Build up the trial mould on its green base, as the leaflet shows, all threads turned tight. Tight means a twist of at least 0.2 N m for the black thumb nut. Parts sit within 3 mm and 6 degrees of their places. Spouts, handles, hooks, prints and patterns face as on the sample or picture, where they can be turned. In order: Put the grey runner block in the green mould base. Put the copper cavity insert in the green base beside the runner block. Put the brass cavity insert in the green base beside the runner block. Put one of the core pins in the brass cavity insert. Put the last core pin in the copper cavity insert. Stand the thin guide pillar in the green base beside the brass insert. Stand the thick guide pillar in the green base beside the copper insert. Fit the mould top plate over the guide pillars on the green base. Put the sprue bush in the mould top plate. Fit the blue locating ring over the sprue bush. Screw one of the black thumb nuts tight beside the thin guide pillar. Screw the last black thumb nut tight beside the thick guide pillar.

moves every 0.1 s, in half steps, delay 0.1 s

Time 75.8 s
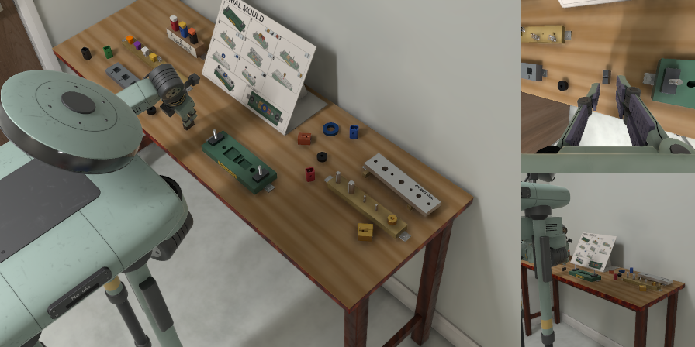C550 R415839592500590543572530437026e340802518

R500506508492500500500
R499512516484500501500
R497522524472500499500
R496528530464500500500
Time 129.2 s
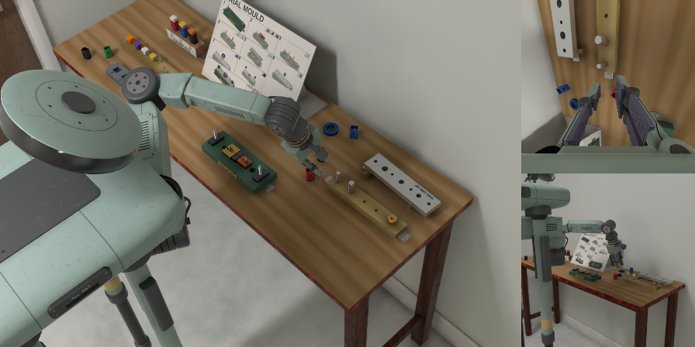C550 R508834533532592522431538439025e405781555

R516500493
hold
R500500502
hold
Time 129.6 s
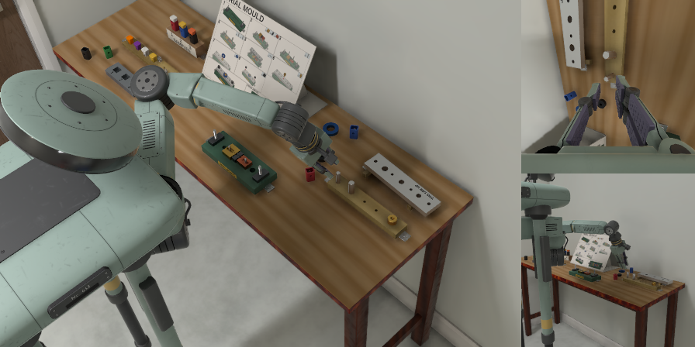C550 R513833531536591523432542440025e409781555

hold
R506504504496498508500
R513510509489498517500
R521516515481500527500
R525522517476500535500
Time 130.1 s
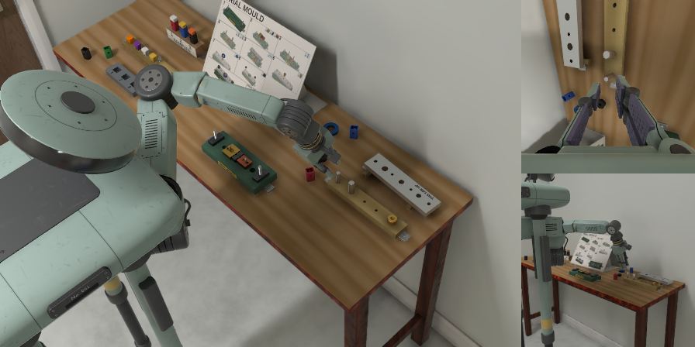C550 R514834532530593520430536438025e412781555

R523528515476500539500
R516532509478500535500
R510534505485500525500
R504534504495500510500
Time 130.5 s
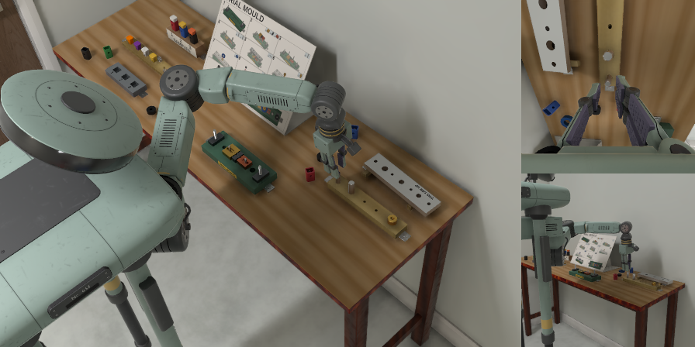C550 R518840535504600503425505434025e428783555

R500532502
R500526500
R500514500
hold
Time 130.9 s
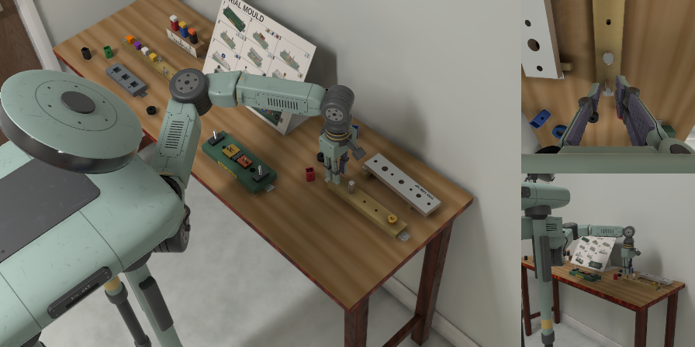C550 R519846535500600500425500434025e431786555

hold
R500500500500500500475
hold
hold
hold
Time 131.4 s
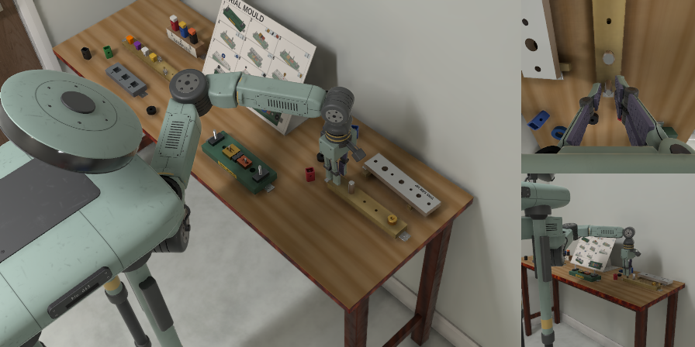C550 R519847535500600500425500434019e431786556

hold
hold
hold
hold
